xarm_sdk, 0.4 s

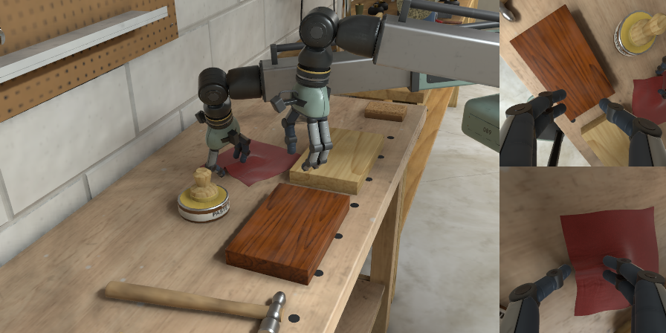R 666 -469 25, -17 -31 -94, -87 -40 29, 46, tips 0 -26 145, 12 37 146, -12 37 146. L 591 -215 154, 11 -7 -99, 17 -98 8, 48, tips 0 33 146, 12 -32 147, -12 -32 147. Camera 969 612 615, -28 -84 -47, -94 34 -5
right.set_servo_cartesian([665.6, -469.2, 25.2, 163.0, -11.8, -61.9])
right.set_gripper_position(310)
right.move_thumb(0.0, -25.9, 145.3)
right.move_index(11.5, 37.2, 146.3)
right.move_middle(-11.5, 37.3, 146.4)
left.set_servo_cartesian([590.5, -214.5, 153.6, 175.1, -5.8, 10.3])
left.set_gripper_position(321)
left.move_thumb(0.0, 32.9, 145.7)
left.move_index(11.5, -31.7, 146.5)
left.move_middle(-11.5, -31.9, 146.7)

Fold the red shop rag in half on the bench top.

right.set_servo_cartesian([655.3, -474.7, 24.8, 163.0, -11.8, -61.9])
right.set_gripper_position(313)
right.move_thumb(0.0, -25.9, 145.4)
right.move_index(11.5, 37.6, 146.4)
right.move_middle(-11.5, 37.6, 146.4)
left.set_servo_cartesian([590.2, -214.6, 153.7, 175.1, -5.8, 10.3])
left.set_gripper_position(322)
left.move_thumb(0.0, 33.1, 145.7)
left.move_middle(-11.5, -32.2, 146.7)
